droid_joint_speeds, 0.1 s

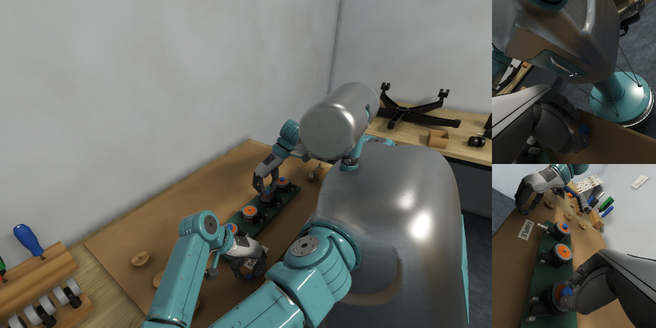R joints 95 35 -58 136 73 -86 36, 445 -47 91, 0 0 -100, 54 84 0, 13, tips 15 29 125, 22 58 127, 4 55 125. L joints 79 74 -53 140 120 -81 -60, 334 215 35, 0 1 -100, 54 84 1, 29, tips 15 -24 124, 21 -68 126, 4 -69 125. Torso joints 73. Base. Camera 79 534 630, 52 -67 -53, -81 -59 -4

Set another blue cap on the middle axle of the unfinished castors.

[0.00, 0.00, 0.00, 0.00, 0.00, 0.00, 0.00, 0.84, -0.001, -0.009, -0.004, 0.000, 0.000, 0.000, 0.000, 0.000, 0.000, -0.09, 0.00, -0.05, -0.01, -0.10, 0.05, -0.06, 0.78, 0.001, -0.022, 0.000, 0.000, 0.022, 0.000, 0.000, 0.018, 0.000, 0.000, 0.000, 0.000, 0.00]
